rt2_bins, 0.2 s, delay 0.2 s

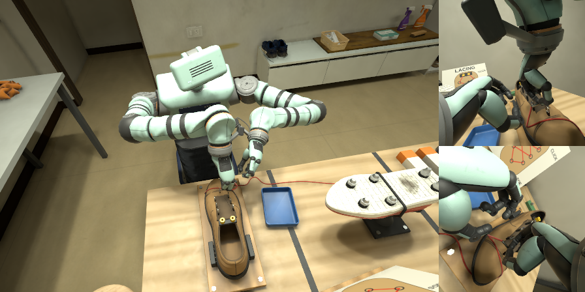R 654 9 114, -16 -18 -97, 98 9 -18, 0, tips 15 32 90, 16 44 92, 6 37 56. L 652 66 134, 39 -62 -68, -89 -7 -45, 10, tips 15 -23 90, 15 -56 92, 6 -37 62. Base. Camera 1032 -52 705, -67 10 -74, 21 98 -6

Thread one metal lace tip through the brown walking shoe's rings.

0 128 128 128 128 128 128 255 128 128 128 128 128 128 128 128 128 130 117 120 128 128 128 223 128 128 128 128 128 128 128 128 128 128 128 128
